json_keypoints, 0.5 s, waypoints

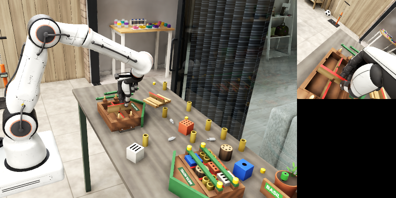R 546 132 103, -1 3 -100, 0 100 3, 2, tips 21 54 176, 33 77 178, 10 78 177, -14 61 80, -31 59 72. Base. Camera 86 -987 720, 42 79 -44, 89 -45 4
{"arm": {"points": [547.4, 128.7, 223.4, 546.4, 120.8, 103.1, 546.5, 143.3, 103.7], "thumb": [21.2, 53.6, 176.2], "index": [33.3, 77.1, 178.0], "middle": [9.5, 77.6, 177.1], "ring": [-14.1, 61.0, 79.6], "little": [-31.0, 59.2, 72.1]}, "base": [0.0, 0.0, 0.000]}

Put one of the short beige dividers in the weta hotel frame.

{"arm": {"points": [547.3, 128.7, 213.4, 546.4, 122.1, 93.1, 546.5, 142.1, 93.7], "thumb": [23.3, 73.7, 168.7], "index": [31.7, 66.1, 174.2], "middle": [8.7, 69.1, 173.1], "ring": [-14.2, 61.3, 79.2], "little": [-30.5, 59.2, 72.1]}, "base": [-0.1, 0.2, 0.000]}
